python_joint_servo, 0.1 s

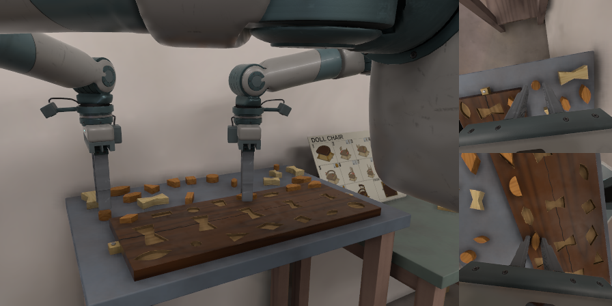R joints 86 12 -101 99 85 -79 23, 542 34 33, 0 0 -100, -91 42 0, 30. L joints 93 51 -108 98 90 -74 -44, 612 344 44, 0 0 -100, 100 -1 0, 38. Torso joints 643. Base. Camera -144 419 318, 87 -43 -23, -44 -90 0
right.servo_j([1.508, 0.210, -1.756, 1.731, 1.477, -1.381, 0.399])
right.gripper.move(0.030)
left.servo_j([1.623, 0.897, -1.887, 1.712, 1.564, -1.293, -0.767])
left.gripper.move(0.038)
torso.move(0.643)
base.move(0.000, 0.000, 0.000)

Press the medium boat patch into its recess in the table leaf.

right.servo_j([1.510, 0.210, -1.755, 1.733, 1.479, -1.383, 0.400])
right.gripper.move(0.033)
left.servo_j([1.587, 0.890, -1.891, 1.700, 1.539, -1.262, -0.765])
